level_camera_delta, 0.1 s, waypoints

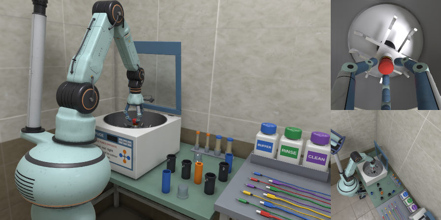R -151 373 1262, 1 100 0, -57 1 -82, 44, tips 0 -30 147, 26 15 147, -26 15 146. Base. Camera 1296, 1 24 97, 100 -4 0

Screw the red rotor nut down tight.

R500500499500503501494t500505500i496497500m504497500 B500500500
